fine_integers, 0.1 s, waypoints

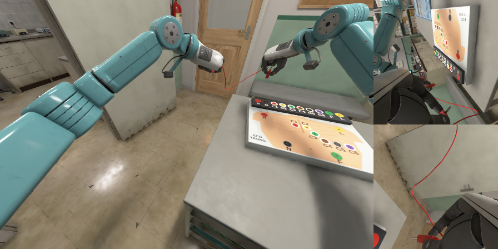R 732 -345 193, 42 -34 -84, 66 75 3, 0, tips 16 37 124, 16 58 125, 7 45 63. L 687 -98 218, 78 -29 -56, 35 94 1, 0, tips 17 -37 125, 16 -58 126, 7 -45 63. Base. Head 0 43. Camera 203 0 388, 73 0 -68, 0 -100 0
73202,-34486,19343,9336,24173,-2271,0,1585,3657,12443,1605,5799,12519,663,4493,6277,68696,-9793,21787,3920,21372,-1989,0,1736,-3694,12457,1568,-5843,12582,688,-4489,6266,0,0,0,7,7512

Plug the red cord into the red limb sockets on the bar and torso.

73204,-35100,15645,9339,24141,-2233,0,1732,5247,11859,1862,4256,11913,660,4504,6282,68676,-11849,19635,3921,21361,-1994,0,1736,-4694,12057,1788,-4695,12171,686,-4497,6266,-3,-10,5,30,7495
